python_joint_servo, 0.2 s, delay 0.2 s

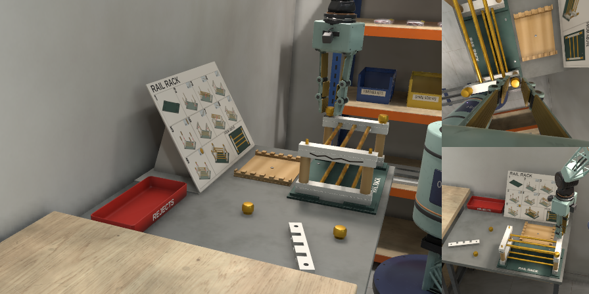R joints 34 13 131 0 36 146, 448 -279 972, 0 0 -100, 1 -100 0, 36. Torso joints 14. Base. Camera 1700 452 1316, -69 -65 -32, -69 72 3
arm.servo_j([0.586, 0.229, 2.286, -0.006, 0.629, 2.551])
arm.gripper.move(0.036)
torso.move(0.014)
base.move(0.000, 0.000, 0.000)

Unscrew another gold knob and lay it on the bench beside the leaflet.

arm.servo_j([0.586, 0.229, 2.286, -0.006, 0.629, 2.621])
arm.gripper.move(0.015)
